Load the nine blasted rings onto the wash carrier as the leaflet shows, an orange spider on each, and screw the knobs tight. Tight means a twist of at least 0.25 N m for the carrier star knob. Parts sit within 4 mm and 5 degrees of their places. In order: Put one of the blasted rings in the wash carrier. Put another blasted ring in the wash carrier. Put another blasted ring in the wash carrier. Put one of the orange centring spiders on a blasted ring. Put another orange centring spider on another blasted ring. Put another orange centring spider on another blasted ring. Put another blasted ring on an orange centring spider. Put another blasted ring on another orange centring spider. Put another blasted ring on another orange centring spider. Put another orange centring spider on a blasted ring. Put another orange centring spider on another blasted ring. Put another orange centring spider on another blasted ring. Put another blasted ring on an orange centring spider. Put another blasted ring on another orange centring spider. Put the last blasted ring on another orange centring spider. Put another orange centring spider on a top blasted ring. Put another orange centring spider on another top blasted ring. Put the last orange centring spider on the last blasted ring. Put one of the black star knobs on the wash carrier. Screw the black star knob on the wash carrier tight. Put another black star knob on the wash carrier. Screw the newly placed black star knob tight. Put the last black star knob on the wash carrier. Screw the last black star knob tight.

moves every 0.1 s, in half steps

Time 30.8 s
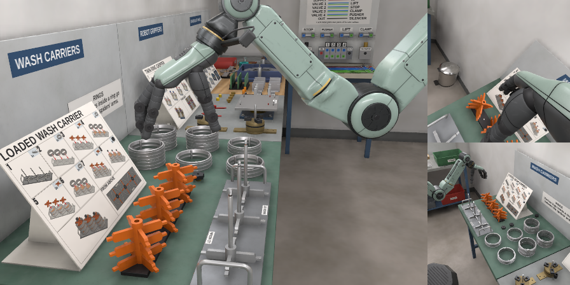C520 R485555434500600500402500479115t519487648i527625649m505626650r484626645e580551445

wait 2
Ri501500500m501500500r500488501
Ri502500500m502500500r500451492
Ri503500500m502500500r502430465
Rm502500500r503441438
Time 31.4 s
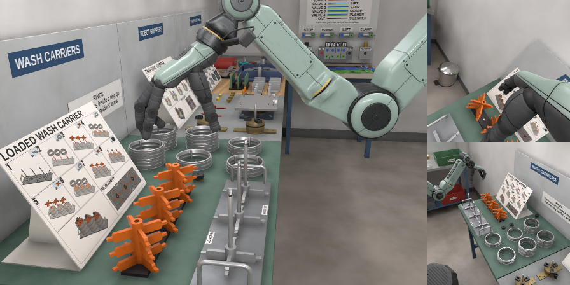C520 R485555434500600500402500479115t519487648i529625649m507626650r483576635e580551445

Rr504472445
hold
Rr500500491
Ri500499500
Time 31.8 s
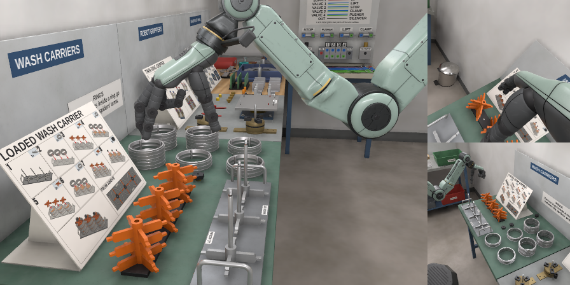C520 R485555434500600500402500479115t519487647i530625649m508626650r487548581e580551445

R504494499t500504501i500494501m500496500
R509486498500498500500t500507501i500491501m500493500
R528484494498494501500t500510501i500489500m500490500
R554488489498490501500t500510500i500489500m500489500
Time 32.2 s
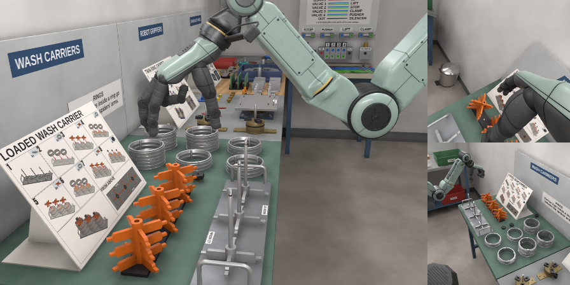C520 R487552433499600500403499477103t520494649i530615650m508619650r487548580e581552445

R576496485497486502500t500510500i500490500m500489500
R590508480496482501500t500510500i500490500m500489500
R594520482496482501500t500511500i500490500m500489500
R594526482496482501500t500511500i500489500m500489500
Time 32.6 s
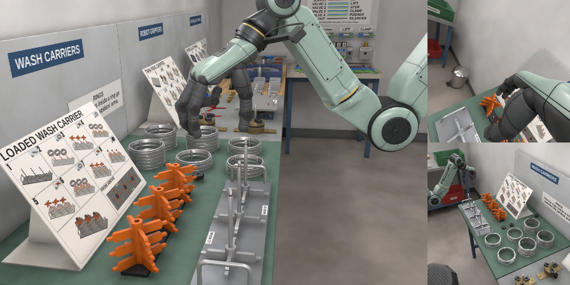C520 R506554429497600497406496466077t520507649i530602650m508605650r487548580e593560446

R591530481496482501500t500511500i500489500m500489500
R588536481496482501500t500510500i500489500m500489500
R582540483496482501500t500510500i500489500m500489500
R574540485497484500500t500509500i500495500m500489500
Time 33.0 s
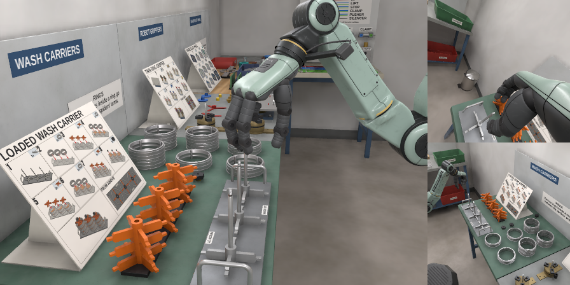C520 R525561425495600494412493454050t520520649i530588650m508590650r487548580e612568446

R559540488497488500500t500509500i500495500m500495500
R543538490497492500500t500504500i500496500m500495500
R526532495t500503500
R512522496499498498500t500500499i500499500m500499500
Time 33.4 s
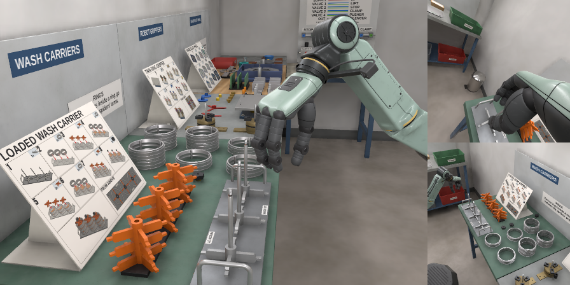C520 R535569423495600492415492448036t520527649i530582650m508583650r487548580e625571446

R503512498t500509498i500495499m500496499r500500498
R500504500500498500500t500501500i501500500m500499500r499500500
Rt500502500i500499499m500498499r499500500
Rt500498501i500502500m500501500r500500501
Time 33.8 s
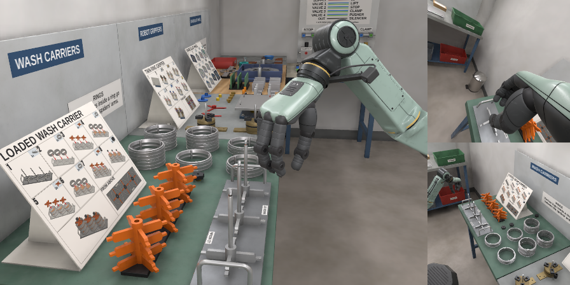C520 R535570422495600492415492447031t520531648i530581649m508581649r486548580e627571446

hold
B500500499
B500500495
B500500490
B500500486
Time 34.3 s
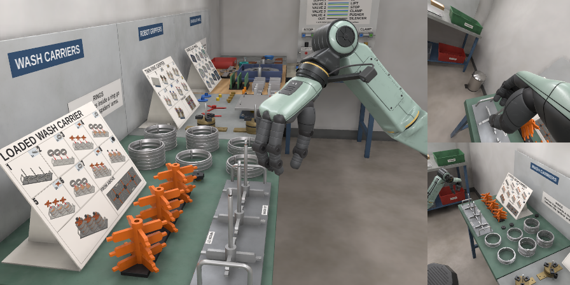C520 R535570425495600492414492449032t520530649i530581650m508581649r487548580e626571446

B500500481
B500500476
R500500503 B500500472
B500500469
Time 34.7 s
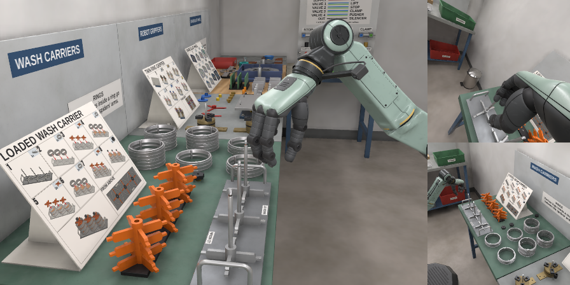C520 R533570435495600492411492456032t520530649i530581650m508581649r487548580e626571449

B500500464
B500500460
B500500456
B500500453
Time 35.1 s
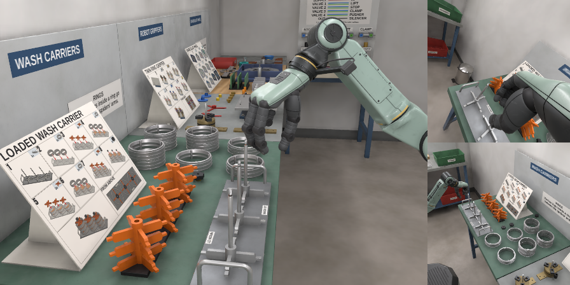C520 R533570452494600493406492467032t520530649i530581650m508581649r487548580e626571453

B500500450
B500500446
B500500443
R501500502500502500500 B500500441
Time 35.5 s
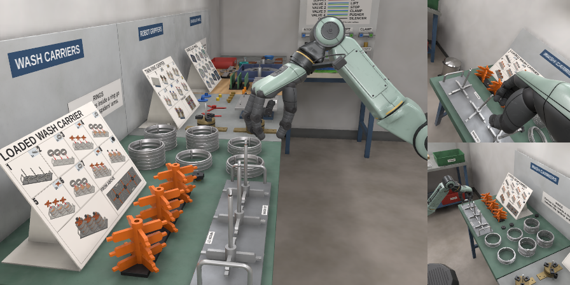C520 R535570474493600494402492484032t520530649i530581650m508581649r487548580e628571459

B500500438
B500500436
B500500435
B500500433
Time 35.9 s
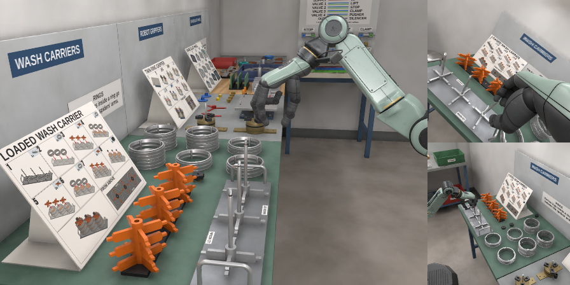C520 R542570499492600496400492504032t520530649i530581650m508581649r487548580e630572466

B500500431
B500500431
R500500500 B500500431
B500500430
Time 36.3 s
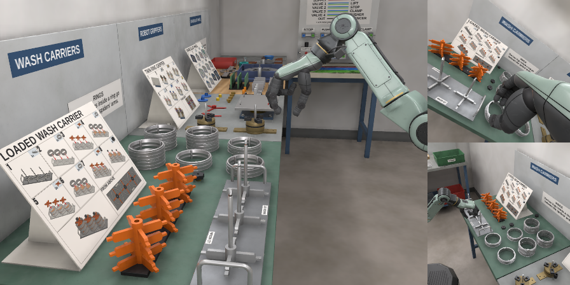C520 R556571523491600497404492526032t520530649i530581650m508581649r487548580e634572472

B500500430
B500500430
B500500431
B500500432
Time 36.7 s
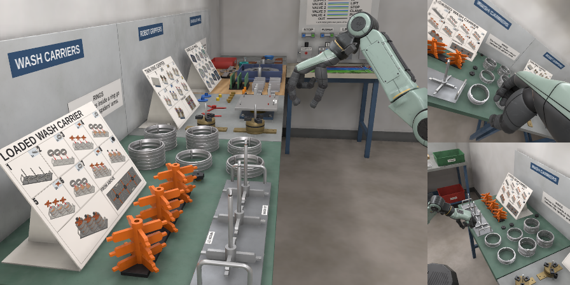C520 R574571544491600499411492546032t520530649i530581650m508581649r487548580e640572478

B500500433
B500500434
B500500437
B500500439
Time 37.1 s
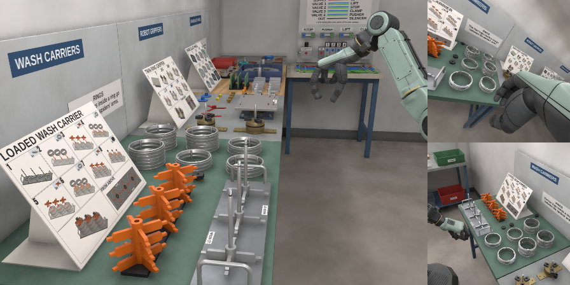C520 R594570560491600501422492562032t520530649i530581650m508581649r487548580e646572482

B500500441
B500500443
B500500447
B500500450
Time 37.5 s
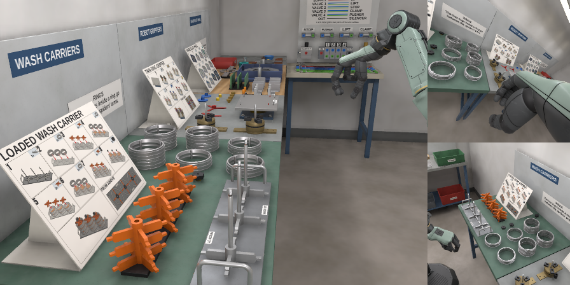C520 R614570570491600503434492575032t520530649i530581650m508581649r487548580e652572484

B500500453
R499500498 B500500457
B500500461
B500500465
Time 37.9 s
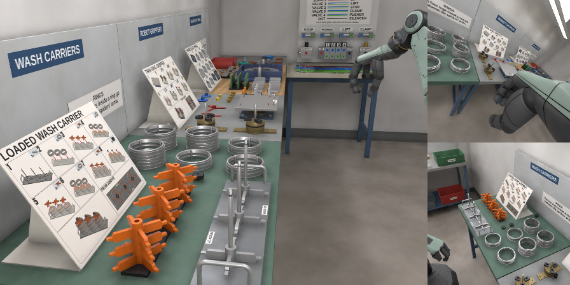C520 R630571575491600504444492583032t520530649i530581650m508581649r487548580e657572485

B500500469
R498500501 B500500473
B500500477
B500500482
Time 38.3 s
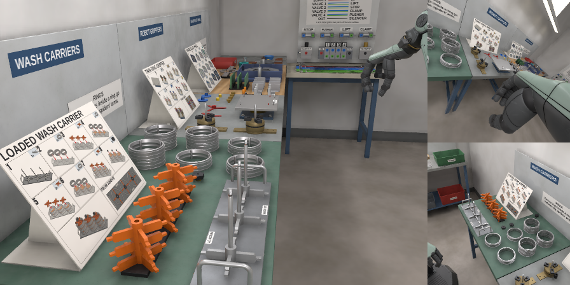C520 R640571578492600505451492587032t520530649i530581650m508581649r487548580e660572485

R499500498500498500500 B500500487
B500500491
hold
B503500499
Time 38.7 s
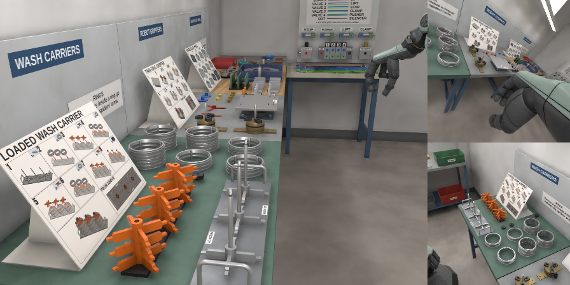C520 R643570578492600505452492587032t520530649i530581650m508581649r487548580e661572486

B511500500
B520500501
B530500501
B538500500
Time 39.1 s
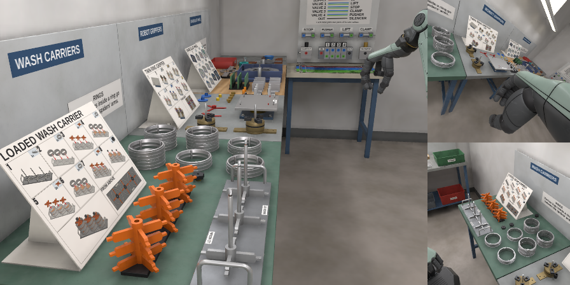C520 R641570588492600505452491587032t520530649i530581650m508581649r487548580e660572494

B545500500
B551500500
B555500500
B558500500
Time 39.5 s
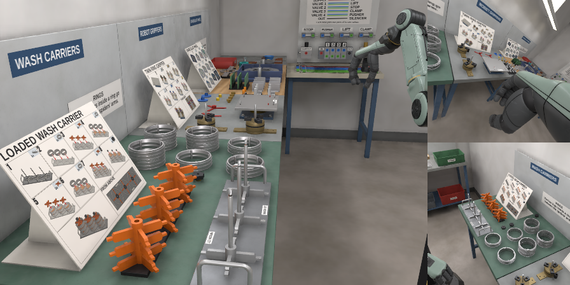C520 R638570611492600505452492587032t520530649i530581650m508581649r487548580e656572515

B559500500
B559500500
B557500500
B553500500
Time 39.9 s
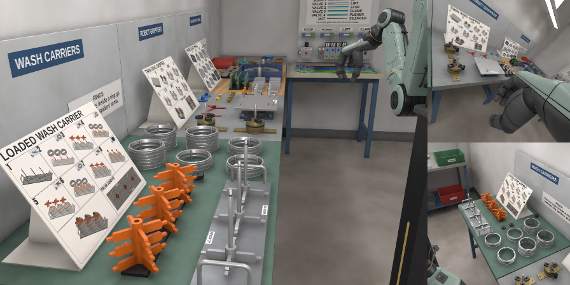C520 R634571637492600505452492587032t520530649i530581650m508581649r487548580e652572541

B547500500
B541500500
B533500500
B524500500
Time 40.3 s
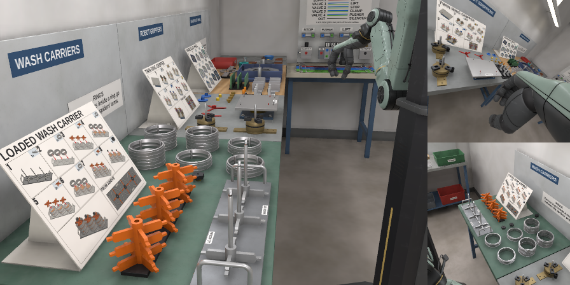C520 R631571653492600505452492587032t520530649i530581650m508581649r487548580e650571559

B514500500
B506500501
B501500504
B499500509
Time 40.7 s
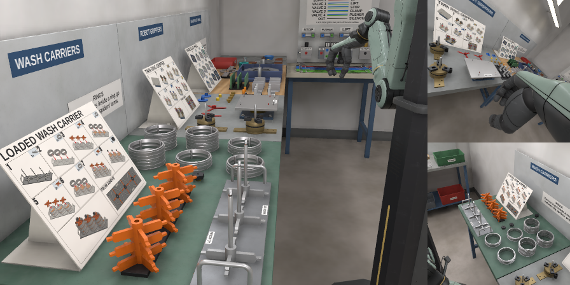C520 R630570655492600505451492587032t520530649i530581650m508581649r487548580e649571563

B499500515
B500500520
R497500502 B500500526
B500500532
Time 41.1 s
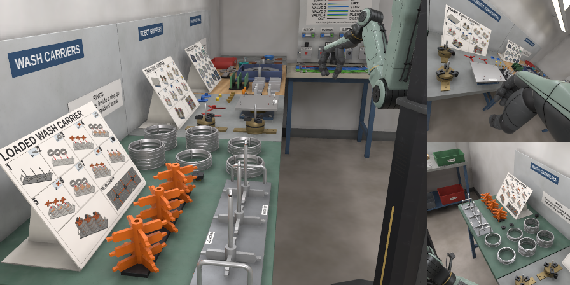C520 R621571654491600504446492584032t520530649i530581650m508581649r487548580e647571563

B500500537
B500500541
B500500545
B500500550
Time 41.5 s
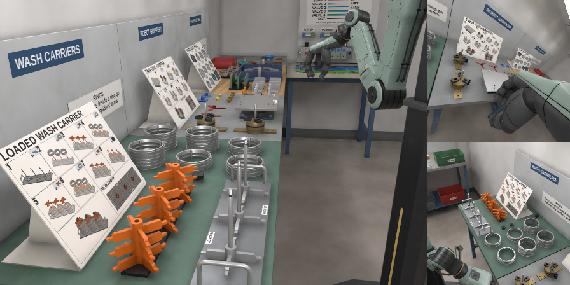C520 R605570649491600503435492576032t520530649i530581650m508581649r487548580e642571562

R499500498 B500500554
R499500498 B500500558
B500500560
B500500563
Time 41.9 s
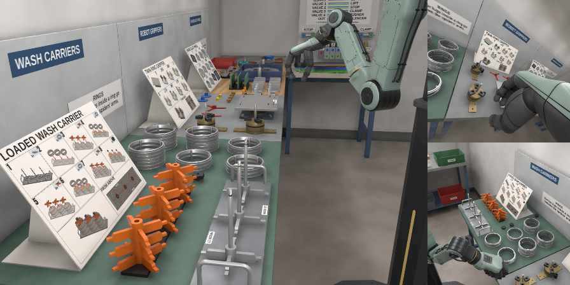C520 R583570638491600501423492563032t520530649i530581650m508581649r487548580e636572560

B500500565
B500500566
B500500568
B500500569
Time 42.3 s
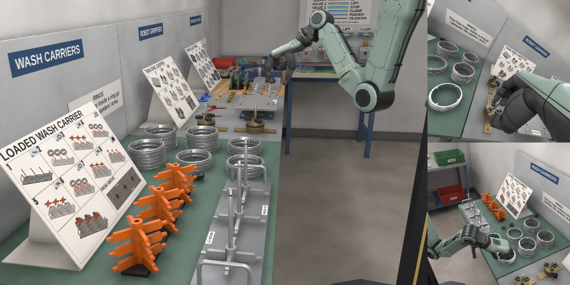C520 R562571622491600499411492545032t520530649i530581650m508581649r487548580e630571556

B500500569
B500500568
B500500568
B500500566
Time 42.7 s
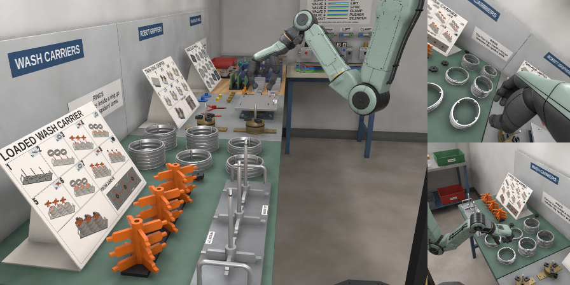C520 R544571601491600498404492526032t520530649i530581650m508581649r487548580e624571551

B500500564
B500500562
B500500560
B500500557
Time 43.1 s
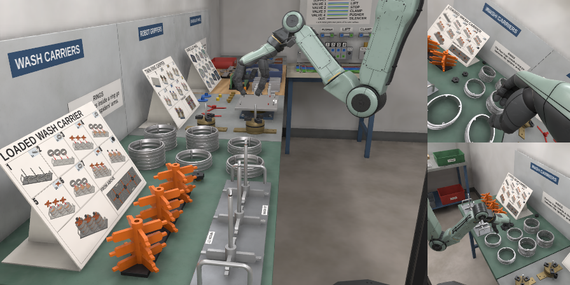C520 R532570579492600496401492507032t520530649i530581650m508581649r487548580e620571546

B500500553
B500500549
B500500544
B500500540
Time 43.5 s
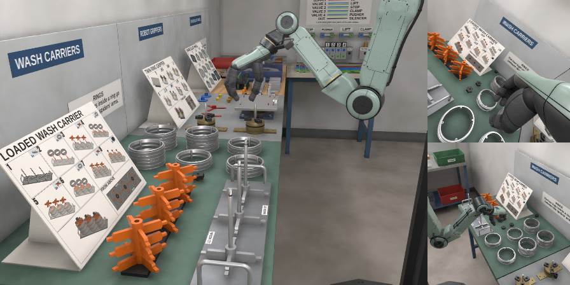C520 R525570562492600495401492492032t520530649i530581650m508581649r487548580e617571541

B500500535
B500500530
R501500502 B500500524
B500500519
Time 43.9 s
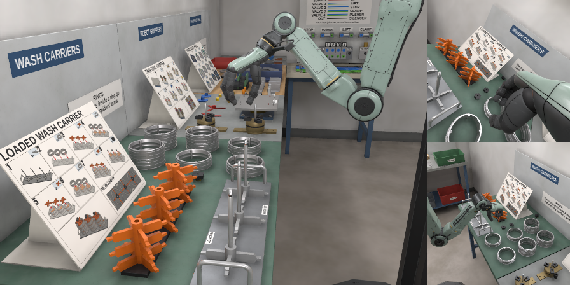C520 R523571551493600494402492484032t520530649i530581650m508581649r487548580e616572537

B500500513
B500500508
hold
hold
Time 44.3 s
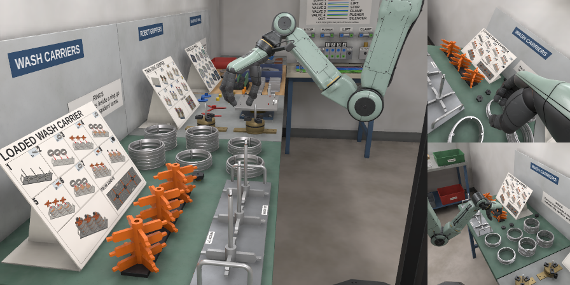C520 R523571548493600494402492482032t520530649i530581650m508581649r487548580e616572537

hold
R501496502498496501500
R504492505500490503500
R508504511498482504500
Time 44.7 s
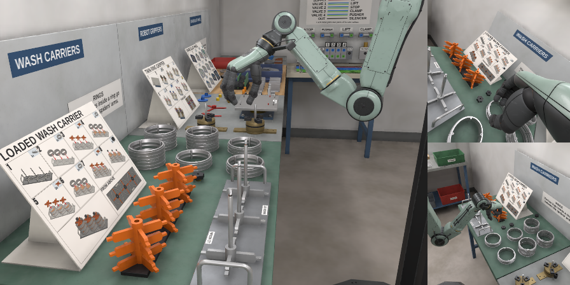C520 R523570549492599493403490477032t520530649i530581650m508581649r487548580e616571537

R510518517496474508500
R513530520496468508500
R514538519496468508500
R513542518493468508500
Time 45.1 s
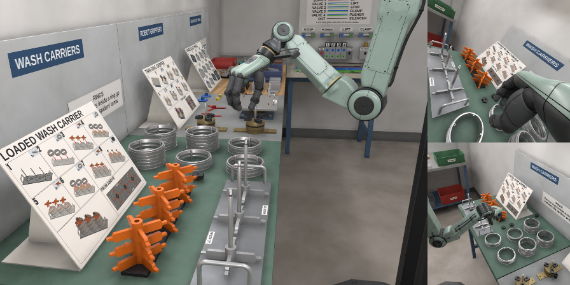C520 R526577553488598487412483455032t520530649i530581650m508581649r487548580e618572538

R512544519493468508500
R512546519496468508500
R512550519496468508500
R513552518496468508500
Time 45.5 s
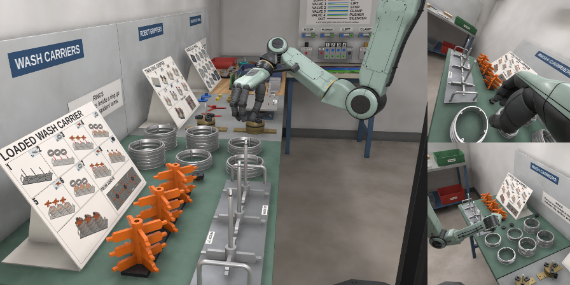C520 R529588556485597480428476435032t520530649i530581650m508581649r487548580e618571541

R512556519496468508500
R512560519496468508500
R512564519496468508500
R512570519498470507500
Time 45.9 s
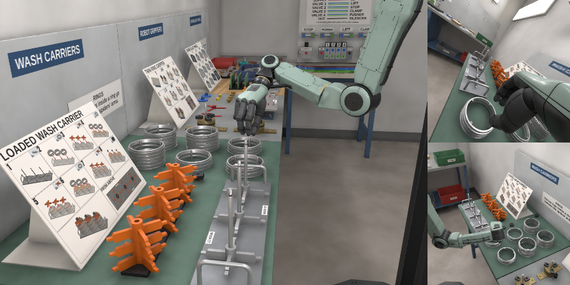C520 R531601560484595473448469421032t520530649i530581650m508581649r487548580e615570545

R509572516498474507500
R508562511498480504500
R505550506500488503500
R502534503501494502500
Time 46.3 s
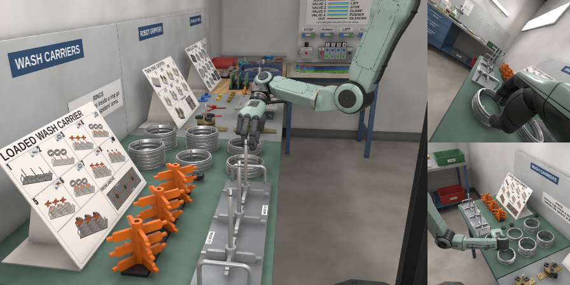C520 R533614562485594469460465415032t520530649i530581650m508581649r487548580e611569549

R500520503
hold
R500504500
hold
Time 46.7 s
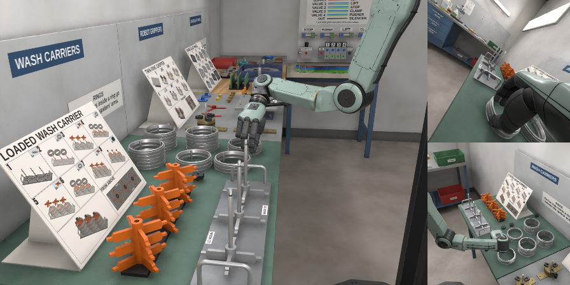C520 R533616562485594469460466415032t520530649i530581650m508581649r487548580e611569549

R502500499
hold
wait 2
R502490506500504500500
R504480512500510500500
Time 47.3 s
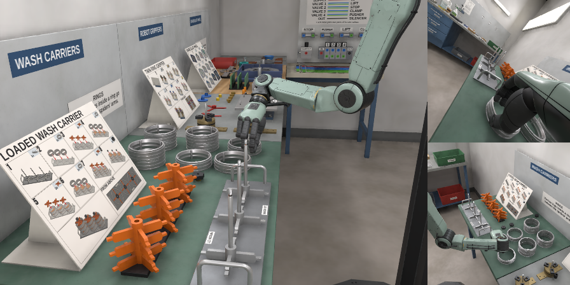C520 R533615563485594470459466415032t520530649i530581650m508581649r487548580e611569549

R511476524500520500500
R515478536500530500500
R516484541500534500500
R515490539500534500500
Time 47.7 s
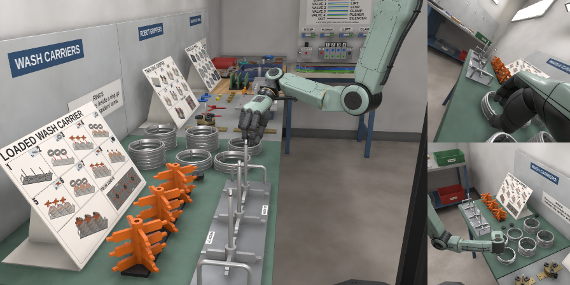C520 R535611570479594473443466425032t520530649i530581650m508581649r487548580e617571547

R515496539500534500500
R516498541500534500500
R516500541500534500500
R515500539500534500500
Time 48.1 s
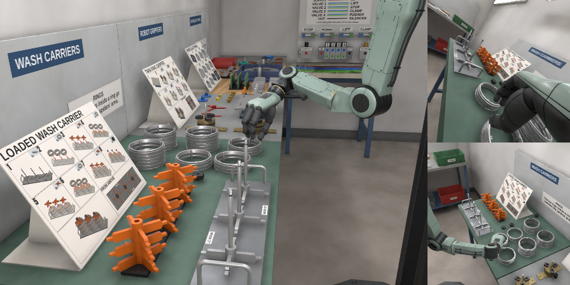C520 R539610580473594479425466443032t520530649i530581650m508581649r487548580e623572542

R516502538500534500500
R515504539503534500500
R515508539503536500500
R515512539502534499500
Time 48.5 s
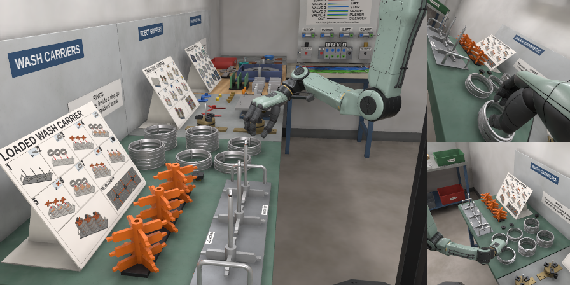C520 R542611589468594487413466465032t520530649i530581650m508581649r487548580e627573537

R514516535502532499500
R511520532500528500500
R507520520500518500500
R503518510502508499500
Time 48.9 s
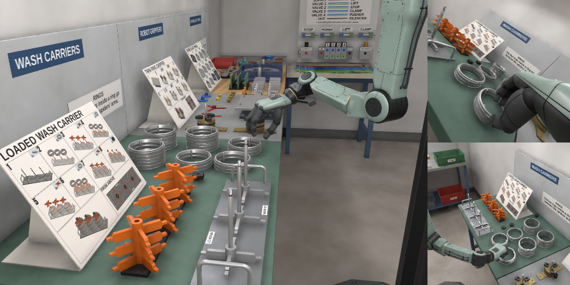C520 R544615596466594493408466483032t520530649i530581650m508581649r487548580e629573533

hold
hold
hold
hold
hold
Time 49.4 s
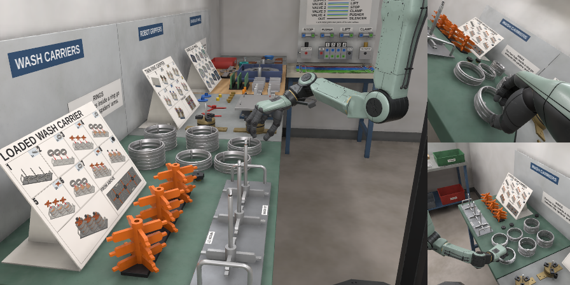C520 R544616596467594494407466484032t520530649i530581650m508581649r487548580e630573533

R502512499t500504500i500498500m500497500
R503524500t500505500i500496500m500496500
R501530502t500505500m500496500
R500528500t500504500i500496500m500496500
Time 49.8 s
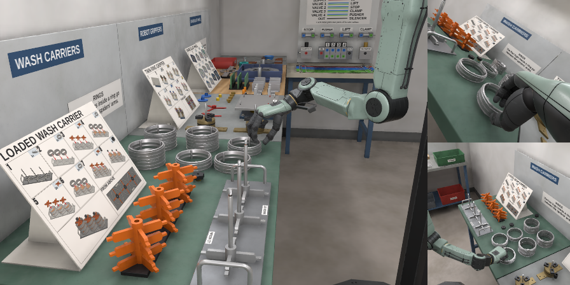C520 R545621596467594494407466484023t520535649i530577650m508577649r487548580e630573533

R500520500t500504500i500496500m500496500
R500512500t500504500i500496500m500496500
R500506500501502502500t500504500i500496500m500496500
Rt500504500i500496500m500496500
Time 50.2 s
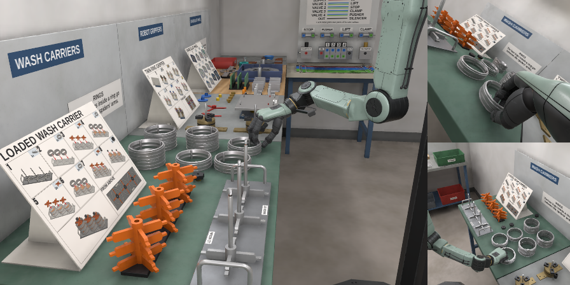C520 R545624596466594495407466485013t520540649i530572650m508572649r487548580e630573533

R500500500500500500500t499504500i500496500m500496500
R500500500t499504500i500496500m500496500
Rt500504500i500496500m500499500
Rt500503499i500499499m500499499
Rt501512496i499495498m500494497r500500497
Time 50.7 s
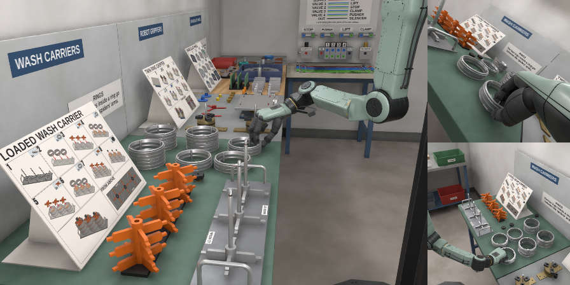C520 R545624596466594495407466484007t519543649i531569650m508570650r487548580e630573533

Rt502521492i498490496m499490495r500500496
Rt503523491i498488496m499488495
Rr500500497
Ri498487495m500488494r500500497
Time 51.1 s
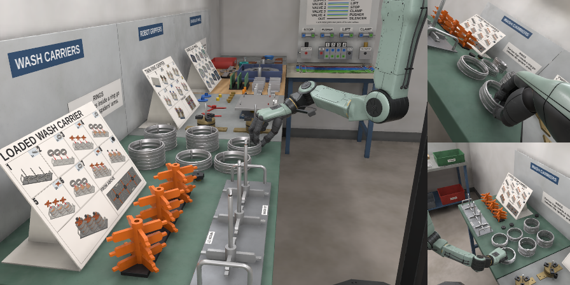C520 R545624596467594495407466484002t519548647i531569650m508569650r487549576e630573533

R499494498m500487494r500500497
R499484498r500501497
R500468500t503519493r500501497
R500452500
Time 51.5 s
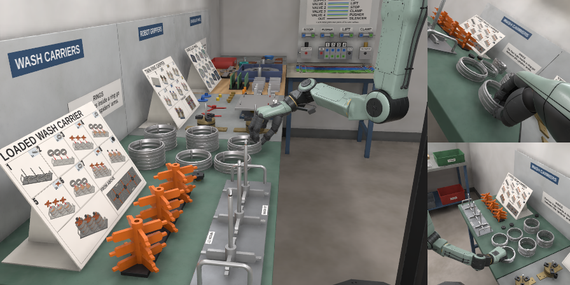C520 R544620596467594495407466484002t519548647i531569650m509569650r487549572e630573532

R499426498m498487493r500501497
R494406492
R486400481498504501500
R478404467498506501500r500501498
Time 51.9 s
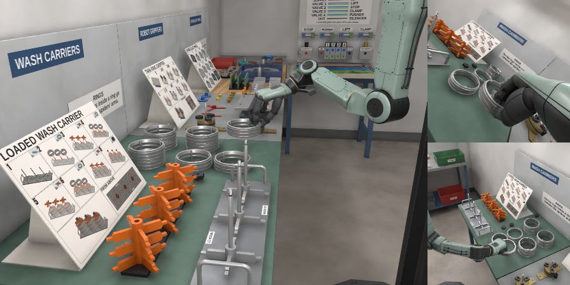C520 R543602594467594495407467486002t519547647i531569650m509569650r486550569e630573532

R470410450500508503500
R464418439500512503500
R463428428498512501500
R464436422498512501500
